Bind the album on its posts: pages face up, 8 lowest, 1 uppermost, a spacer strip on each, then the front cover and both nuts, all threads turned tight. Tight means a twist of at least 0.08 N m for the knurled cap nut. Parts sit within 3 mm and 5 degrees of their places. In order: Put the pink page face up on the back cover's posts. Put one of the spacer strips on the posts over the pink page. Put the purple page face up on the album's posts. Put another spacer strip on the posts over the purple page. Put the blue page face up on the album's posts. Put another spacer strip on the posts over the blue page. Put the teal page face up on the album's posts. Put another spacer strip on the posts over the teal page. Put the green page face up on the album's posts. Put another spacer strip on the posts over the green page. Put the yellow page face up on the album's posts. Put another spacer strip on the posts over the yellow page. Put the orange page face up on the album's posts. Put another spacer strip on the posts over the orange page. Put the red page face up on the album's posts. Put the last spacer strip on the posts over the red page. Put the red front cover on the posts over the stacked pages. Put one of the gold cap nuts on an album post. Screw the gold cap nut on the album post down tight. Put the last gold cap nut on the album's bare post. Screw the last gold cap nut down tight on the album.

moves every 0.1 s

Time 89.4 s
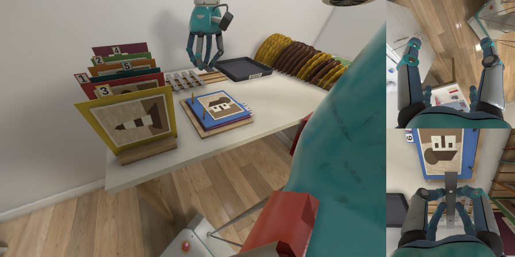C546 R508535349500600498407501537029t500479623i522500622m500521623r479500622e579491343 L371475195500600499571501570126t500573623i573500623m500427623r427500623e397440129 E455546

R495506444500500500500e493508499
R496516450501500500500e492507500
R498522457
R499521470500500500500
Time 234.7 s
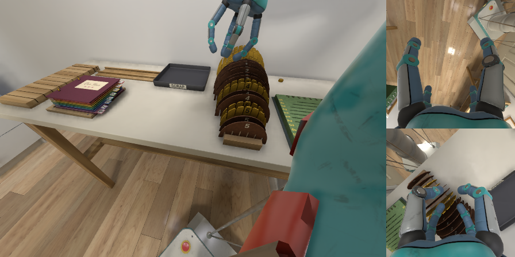C546 R519522333471593478509525596041t500473623i527500623m500527623r474500623e605463333 L371475195500600499571501570126t500573623i573500623m500427623r427500623e397440129 E455546

hold
L501499498
hold
hold
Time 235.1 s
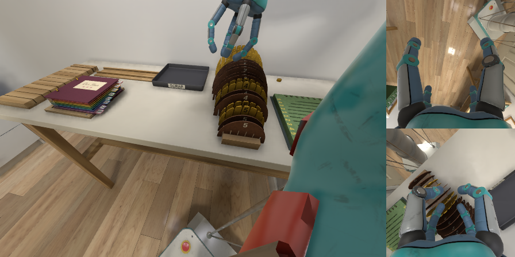C546 R519522333471593478509525596041t500473623i527500623m500527623r474500623e605463333 L371475194500600500571501570126t500573623i573500623m500427623r427500623e397440129 E455546

R499499500
hold
hold
hold
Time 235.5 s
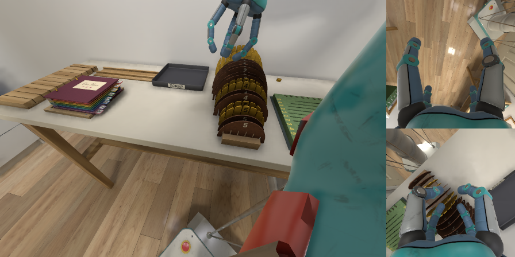C546 R519522333471593478509525596041t500473623i527500623m500527623r474500623e605463333 L371475194500600499571501570126t500573623i573500623m500427623r427500623e397440129 E455546

hold
R508496507501495500500 B500500500
R517494514502489501500
R527493521504483501500
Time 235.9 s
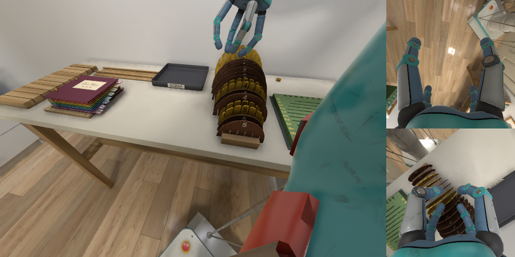C546 R523521337472593477497523597041t500473623i527500623m500527623r474500623e607459331 L371475194500600500571501570126t500573623i573500623m500427623r427500623e397440129 E455546

R534493527504479501500
R537493531505476501500
R538493532506475501500
R538493532506474501500
